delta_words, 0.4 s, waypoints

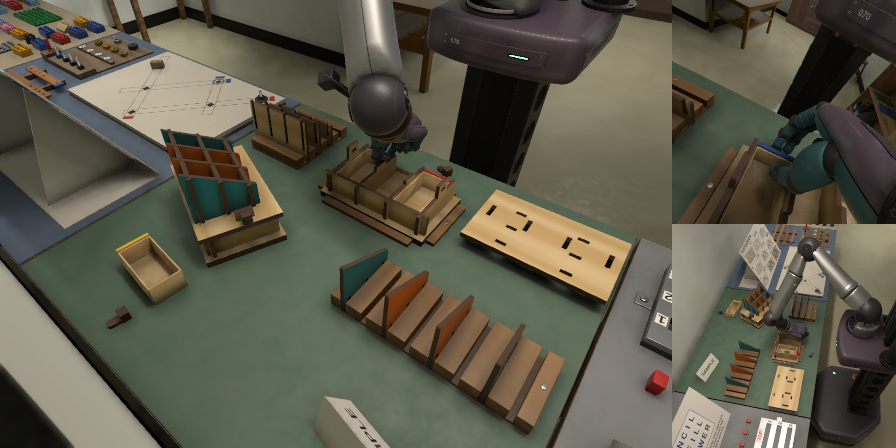R 77 447 654, -14 95 27, 61 -13 78, 19, tips 15 30 125, 23 63 125, 7 64 125, -10 41 64, -22 40 58. Base. Camera 1277, -2 69 72, 100 2 0

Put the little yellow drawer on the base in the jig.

R up 15 tipaway 0 close 1t500500500i500501500m500500500r500499502l500499501 B500500500
